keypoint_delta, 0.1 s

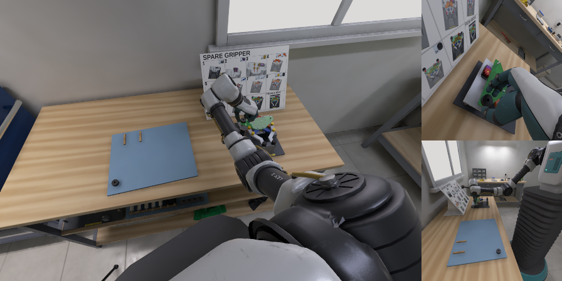R 150 604 564, 0 100 -1, 99 0 16, 29, tips 16 25 124, 24 69 125, 6 68 125, -10 42 57, -22 41 52. Base. Head -31 53. Camera 1493, 0 80 59, 100 0 0

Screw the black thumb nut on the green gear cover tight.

R500499500508499474494499526t499499500i500501500m500501500r500498506l500499503 B500500500 E500500
